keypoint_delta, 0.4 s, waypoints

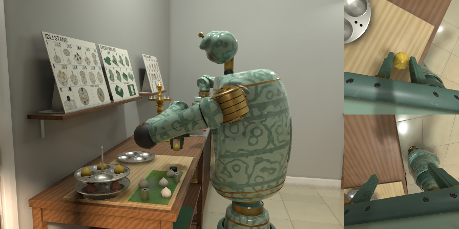R 184 255 1711, -4 99 -16, 99 2 -13, 110. L 24 344 1386, -2 90 44, 100 0 4, 34. Base. Camera 448, 0 14 99, 100 -1 0

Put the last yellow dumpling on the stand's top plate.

R500500500500500500500500500 L423472355496500499505501500 B500500500
